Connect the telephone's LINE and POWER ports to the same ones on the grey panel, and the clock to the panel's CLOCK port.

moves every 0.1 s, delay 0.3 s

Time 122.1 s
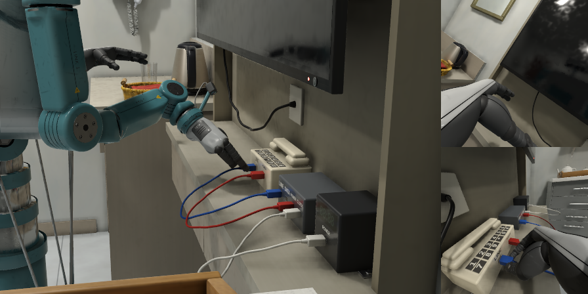C514 R513591564568571517519506402002t514536624i516561625m507545563e429561526 L439544649585518451449512415096t515512623i521394624m504394625e317549631

R498500499499497499500
R498500499499497499500t507532484
hold
Rt506530486i506470486m500500499
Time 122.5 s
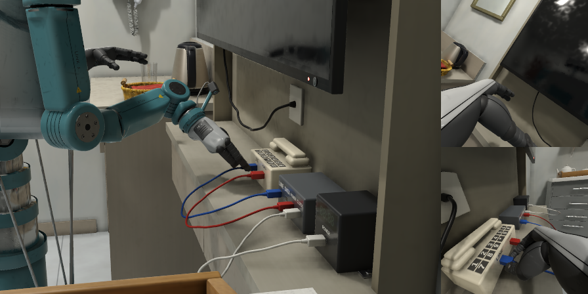C514 R513591565568571517519505402002t514536624i516561625m507545563e430561526 L439544649585518451449512415096t515512623i521394624m504394625e317549631

Rt505525489i504475489
Rt505523491i504477491m500500498
R499500500t504516494i503484494
R498500500t502510497i500489497
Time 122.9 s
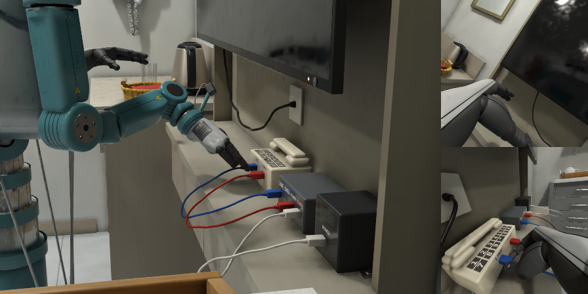C514 R513591564568571518522504402002t516535624i516561625m507545563e429561525 L440545649585518451449512415096t515512623i521394624m504394625e318549631

Rt502511497i500488496
R498500499t502512496m500500501
hold
Rt502514495i502486495
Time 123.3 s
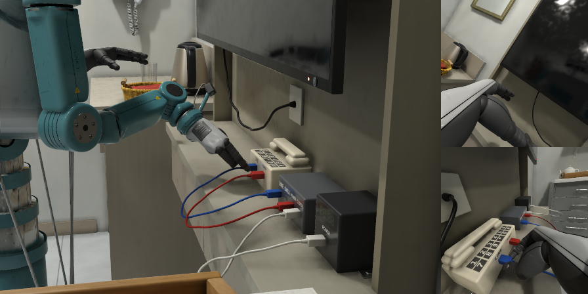C514 R513591564568571518522504402004t517535624i516561625m507545561e429561525 L440545649585518451449512415096t515512623i521394624m504394625e317549631

R498500500
hold
R500500500500500500500i502487496
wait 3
Rt502511496i502488496
R498500499t501505499i501495499
R497500499t500499500i500501500
hold
Rt500499500i500502500
Rt500498500i500502500
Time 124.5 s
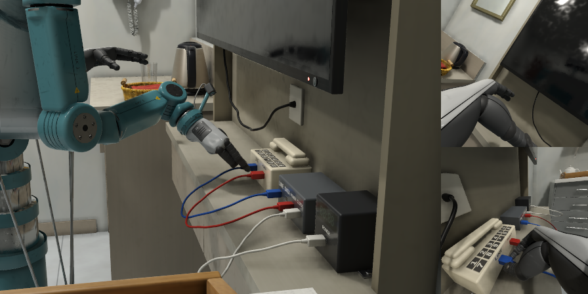C514 R513591564569570518522504403004t516534624i516561625m507545562e429561525 L440545649585518451449512415096t515512623i521394624m504394625e317549631

Rt500497500i500504500
Ri500502500
Rt499497500m500499504
Rm500498507
